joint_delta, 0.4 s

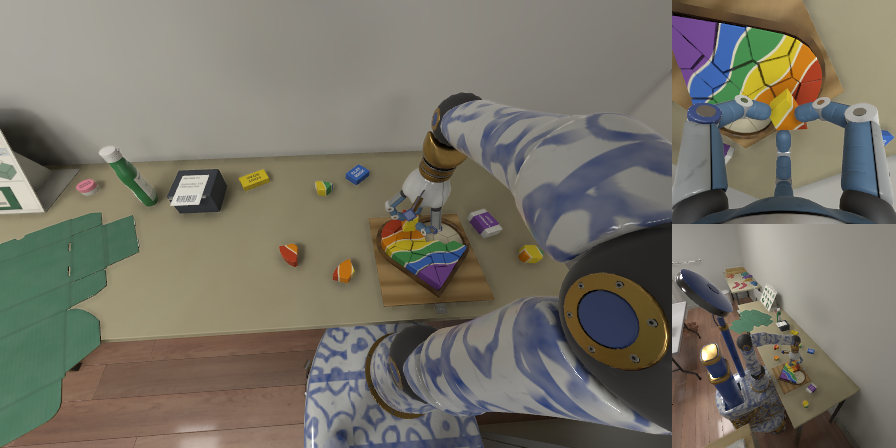R joints -14 -11 -22 123 -3 67 -30, 347 -50 78, 2 3 -100, 92 40 3, 30, tips 0 -24 133, 18 11 132, -20 11 132. Torso joints 242. Base. Camera 13 147 535, 59 -4 -81, -6 -100 0

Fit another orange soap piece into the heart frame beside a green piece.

R506515407498482482422485t500509495i491492494m511493493 B500500500
